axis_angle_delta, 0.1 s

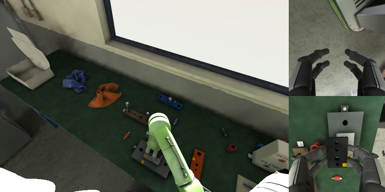R 352 -55 933, 0 0 -100, -86 51 0, 49, tips 18 -32 146, 18 33 146, -18 33 146, -18 -32 146. L -22 365 574, -31 -1 -95, -60 -78 20, 39, tips 18 28 147, 18 -28 146, -18 -28 146, -18 28 147. Base. Head 0 50. Camera 109 1 1648, 64 0 -77, 0 -100 0

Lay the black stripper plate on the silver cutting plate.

right position: -2.2 0.6 -0.3; rotation: 0.14 0.98 -0.12 0.1; gripper: 3.3; thumb: 0.0 3.3 -1.2; index: 0.0 -4.9 -2.4; middle: 0.0 -4.9 -2.4; ring: 0.1 4.7 -2.2
left position: 0.0 0.0 0.0; rotation: -0.01 -0.98 -0.21 0.1; gripper: 4.0; thumb: 0.0 0.0 0.0; index: 0.0 0.0 0.0; middle: 0.0 0.0 0.0; ring: 0.0 0.0 0.0
base: 0.0 0.0 0.0
